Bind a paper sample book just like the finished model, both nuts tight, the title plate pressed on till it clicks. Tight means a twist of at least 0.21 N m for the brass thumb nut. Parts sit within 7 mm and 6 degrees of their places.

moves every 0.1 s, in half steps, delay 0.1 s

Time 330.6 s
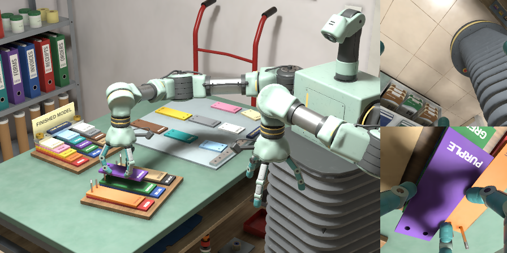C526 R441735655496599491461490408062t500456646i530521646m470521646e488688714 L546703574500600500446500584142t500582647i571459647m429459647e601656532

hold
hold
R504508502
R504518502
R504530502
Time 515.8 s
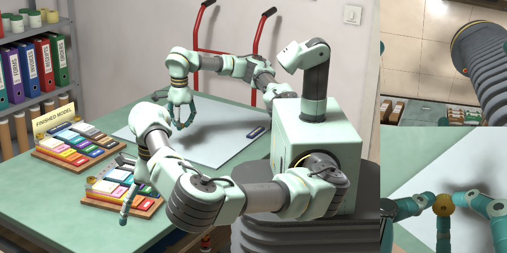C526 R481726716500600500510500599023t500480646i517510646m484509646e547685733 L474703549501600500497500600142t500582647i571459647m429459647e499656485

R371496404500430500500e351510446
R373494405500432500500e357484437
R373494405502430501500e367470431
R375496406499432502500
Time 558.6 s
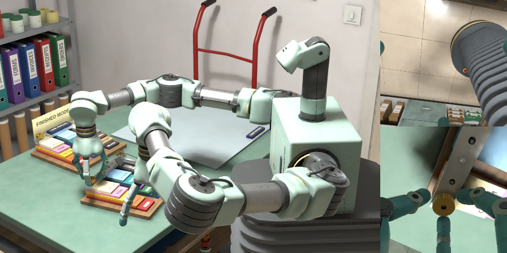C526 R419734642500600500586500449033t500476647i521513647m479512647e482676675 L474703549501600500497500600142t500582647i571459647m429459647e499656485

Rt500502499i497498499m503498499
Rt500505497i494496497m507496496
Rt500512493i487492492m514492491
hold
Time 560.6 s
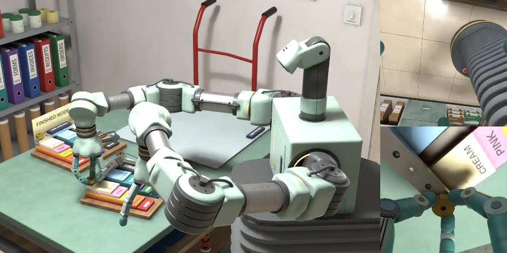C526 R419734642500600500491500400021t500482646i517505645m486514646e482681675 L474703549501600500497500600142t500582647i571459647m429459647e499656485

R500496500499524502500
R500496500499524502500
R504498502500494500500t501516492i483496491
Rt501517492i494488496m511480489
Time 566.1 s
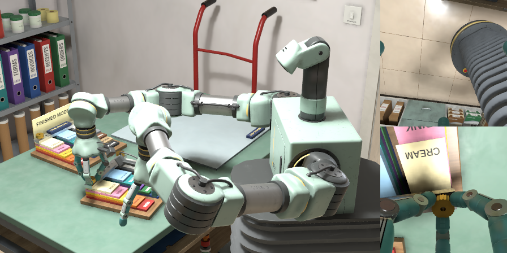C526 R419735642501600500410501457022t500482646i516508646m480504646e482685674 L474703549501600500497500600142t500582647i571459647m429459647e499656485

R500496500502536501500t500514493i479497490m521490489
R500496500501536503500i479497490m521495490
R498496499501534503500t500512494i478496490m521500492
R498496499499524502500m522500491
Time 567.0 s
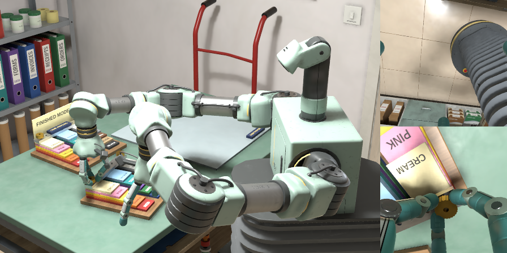C526 R420735642501600499401501485020t500485645i518506646m481502645e482686674 L474703549501600500497500600142t500582647i571459647m429459647e499657485

Rm524500490
hold
Rt500508496m524501490
Rt500507496i479497490m521500491
Rt500503499i491499497m508499497
Rt500499500i500500501m500499500
Rt500498500i501501500m499501500
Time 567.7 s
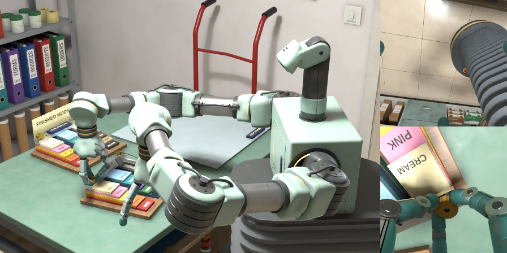C526 R420735642501600499401501485022t500484645i519507646m480503646e482686674 L474703549501600500497500600142t500582647i571459647m429459647e499656485

Rt500497500i502502500m498502500
Rt500497500i503503500m497503500
Rt500493501i504504500m497506500
Rt500493501i502504500m498507501
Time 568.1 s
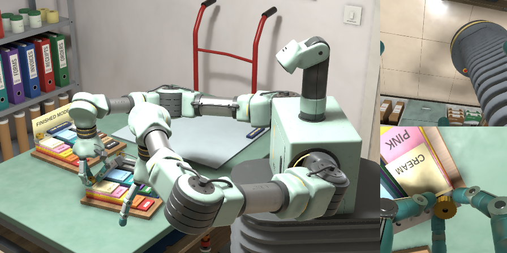C526 R419735642501600499401501485030t500479645i522509647m477506646e482686674 L474703549501600500497500600142t500582647i571459647m429459647e499656485

Rm500506501
Ri500502500m500504501
hold
Rt500499501i500501500m500501500
Rm500501500
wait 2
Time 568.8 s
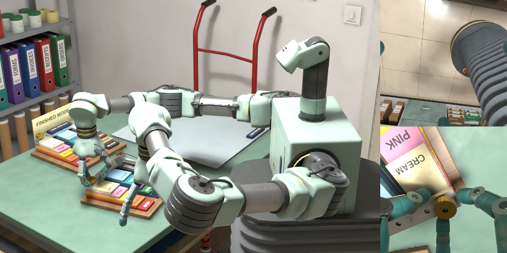C526 R420735642501600499401501485037t500474647i523513647m477513647e482686674 L474703549501600500497500600142t500582647i571459647m429459647e499656485

R497494501502454501500
R491492501499410502500
R491492501499374502500
R496494498499368502500
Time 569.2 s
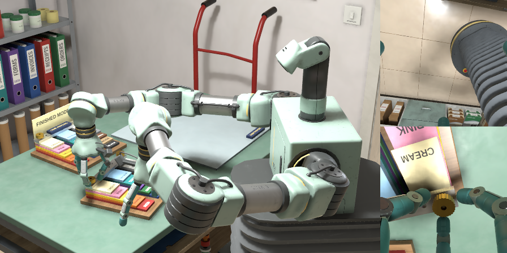C526 R418734642500600499416500446037t500474647i523513647m477513647e481683673 L474703549501600500497500600142t500582647i571459647m429459647e499656485

R503496499500364500500
R504496500500372500500t500505500i496498500m504498500
R504498502500410500500t500512500i489494500m511494500
Rt500505499i496498499m504498499
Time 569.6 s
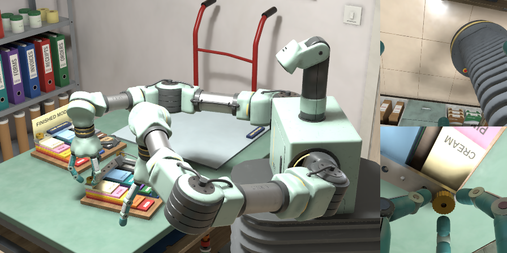C526 R418734642501600500475500403028t500479647i519511647m481511647e481680674 L474703549501600500497500600142t500582647i571459647m429459647e499656485

R502498501500488500500t500505497i493496496m507496496
Rt500511494i486491492m512493493
Rt500517491i479487487m518490488
Rt500516492i480487488m516491490
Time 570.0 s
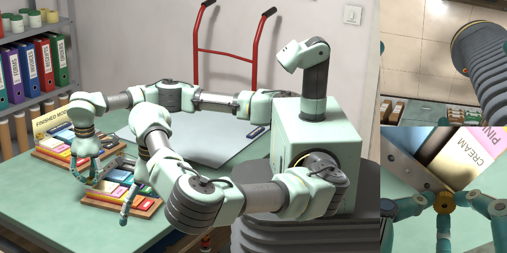C526 R418735642501600500481500402021t500481646i518511646m486508644e481680673 L474703549501600500497500600142t500582647i571459647m429459647e499656485

Rm515492491
Ri480486488
hold
Rt500510496i486489493m509495496
Ri486489492
R503494499499504502500t500512495i484488491m511494495
R503496499500520500500t500511495i486489492m509496495
R504496500500538500500
R504496500500552500500t500512495i485489492m510495495
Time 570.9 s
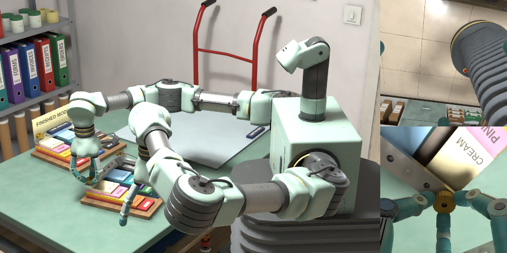C526 R418734642501600500475500403022t500480646i519510646m486508645e481680673 L474703549501600500497500600142t500582647i571459647m429459647e499656485

R503496499500556500500t500511495i485491492m508494495
R503496499500558500500i484493492
R503496499500558500500t500513494i481493491m509491494
R503496499500558500500t500515493i478494489m510489493
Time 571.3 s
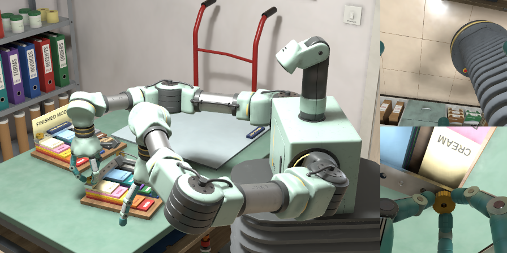C526 R418734642501600500444500417022t500480646i521506646m488511644e481681673 L474703549501600500497500600142t500582647i571459647m429459647e499656485

R503496499500554500500t500516492i475494488m511486492
R503496497500538500500i474496488m509484492
Ri475498488m509482491
Ri477499489m509481491
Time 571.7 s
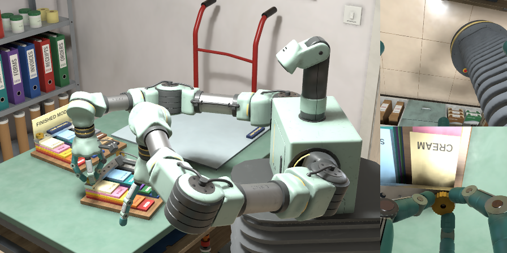C526 R418734642501600500423500436021t500479646i518506645m489513644e481682673 L474703549501600500497500600142t500582647i571459647m429459647e499656485

hold
Rt501517492i481495490m508480491
Rt500513494i486495493m509488493
Rt500505498i495499498m502495498
Rt500499500i501500500m500501500
Rt500498500i501501500m498501500
Rt500497500i502502500m497501500
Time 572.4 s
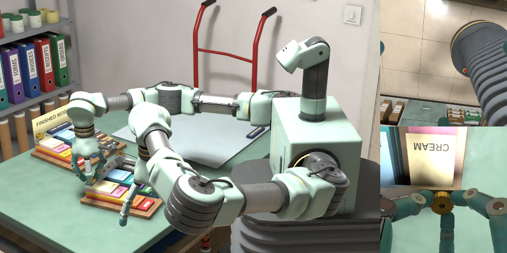C526 R418734642501600500423500437025t500477647i519508645m488513645e481682673 L474703549501600500497500600142t500582647i571459647m429459647e499656485

Rt500497500i502502500m496501500
hold
Rt500499500i501501500m497501501
R504492500i501502500m495500501
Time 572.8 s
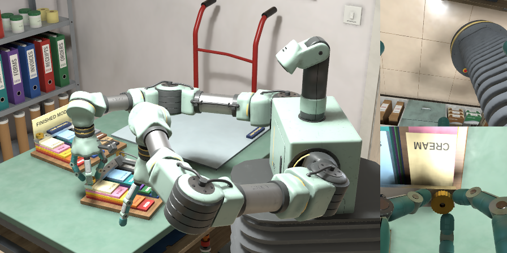C526 R418734642501600500422500437031t500474647i521510646m484514645e481682673 L474703549501600500497500600142t500582647i571459647m429459647e499656485

R507468503i502503501m495499502
R517444511500496500500t500499500i502503501m495499501
R549444538500482500500m496500501
R585464566500468500500t500499500i502502500
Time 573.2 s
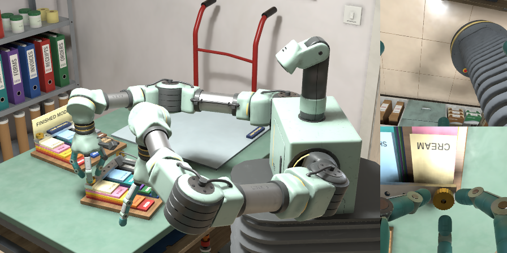C526 R419729643501600500423500436035t500473647i522512646m479513646e483678677 L474703549501600500497500600142t500582647i571459647m429459647e499656485

R616486590500458500500m498500500e570510638
R627494601500454500500t500499500m498500500
R630496603500452500500
R630498603501450498500t500499500m499501500
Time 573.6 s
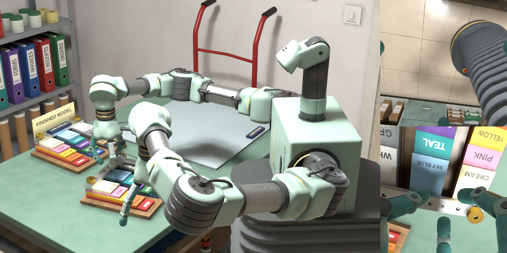C526 R438726658500600500441500419039t500472647i524514646m476514647e497679702 L474703549501600500497500600142t500582647i571459647m429459647e499656485

R631498601501450498500i501500500
R629498600501450498500t500499500i501501500m499501500
R629498600501452498500
R629498600501452498500t500499500
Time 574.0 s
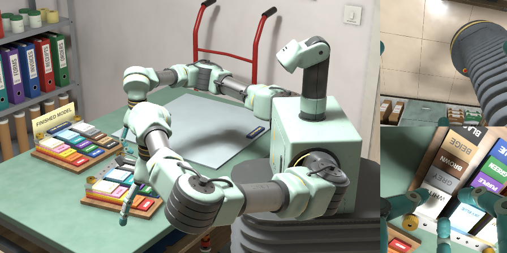C526 R460726676499600500467500405041t500471647i525514646m475515647e518679721 L474703549501600500497500600142t500582647i571459647m429459647e499656485

R631498601501452498500i501500500
R629498600501450498500t500499500i501500500m499500500
R629498600501450498500
R629498600501452498500t500499500i501501500
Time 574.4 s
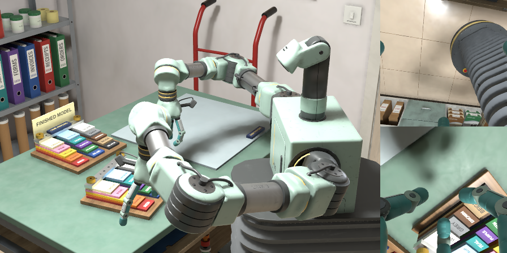C526 R483726694499600501497501400043t500470647i526515646m475515647e545679732 L474703549501600500497500600142t500582647i571459647m429459647e499656485

R630496598501452498500
R628496598501452498500t500499500m499501500
R628496598501450498500
R627498599501450498500t500499500i501500500m499501500e651504488
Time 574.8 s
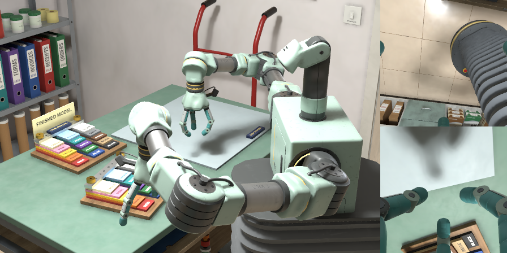C526 R505726711500600501525501403045t500469647i526515646m474515647e574680735 L474703549501600500497500600142t500582647i571459647m429459647e499657485

R629498600500450500500
R627498599500452500500t500499500m499500500
R629496600500452500500
R627496599503452499500t500499500i501501500m499501500e613472454
